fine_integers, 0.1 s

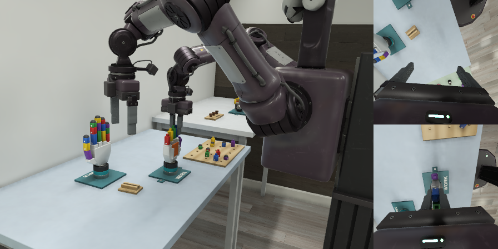R 513 -39 167, 0 0 -100, -99 -14 0, 16. L 443 311 270, 0 -1 -100, -91 41 0, 110. Base. Camera -105 860 466, 52 -82 -24, -84 -54 5
51258,-3862,16723,23672,-20609,30,1620,44308,31095,27028,17044,-26369,77,11000,0,0,0

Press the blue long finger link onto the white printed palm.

51322,-3825,16401,23683,-20616,8,13,44359,31113,26994,17038,-26362,82,11000,1,-2,-2
